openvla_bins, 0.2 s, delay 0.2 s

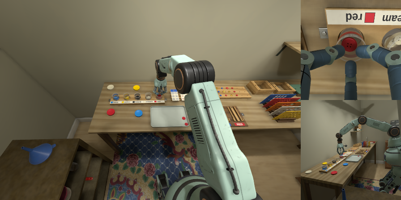R 71 -58 879, 0 61 79, -88 -37 29, 18, tips 0 -18 145, 15 8 145, -14 8 145. Base. Camera 734, 0 -62 -79

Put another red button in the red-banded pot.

134 131 121 128 131 131 68 128 128 128 128 128 128 128 128 128 128 128 128
